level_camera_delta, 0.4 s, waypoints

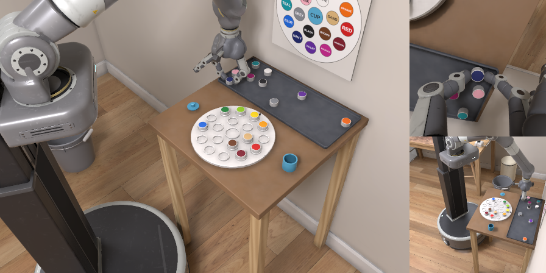R 32 858 1105, -2 100 1, -83 -2 56, 23, tips 0 -25 176, 30 120 161, 0 22 177, -30 119 161. Base. Camera 1687, -5 72 69, 100 7 0

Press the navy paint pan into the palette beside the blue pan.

R500479498500500500485t500507497i500488508m500489496r500487509 B500500500
